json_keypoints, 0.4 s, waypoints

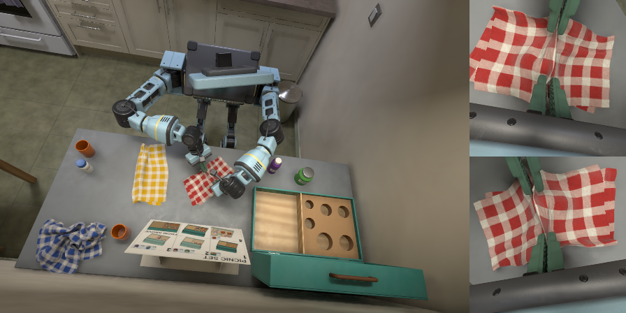R 550 -31 59, 36 32 -88, 67 -74 0, 3. L 612 33 57, -36 -33 -87, -68 73 1, 7. Base. Camera 973 3 1111, -44 10 -90, -6 99 13
{"right": {"points": [506.7, -70.3, 164.5, 541.9, -23.0, 59.4, 557.1, -39.8, 59.4]}, "left": {"points": [655.2, 71.7, 161.7, 602.8, 42.6, 56.8, 621.2, 22.8, 56.6]}, "base": [0.0, 0.0, 0.000]}

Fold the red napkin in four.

{"right": {"points": [505.8, -69.9, 167.6, 540.7, -22.1, 62.4, 557.5, -40.7, 62.5]}, "left": {"points": [654.2, 72.4, 165.3, 602.3, 42.6, 60.4, 620.2, 23.1, 60.4]}, "base": [0.0, -0.2, 0.000]}
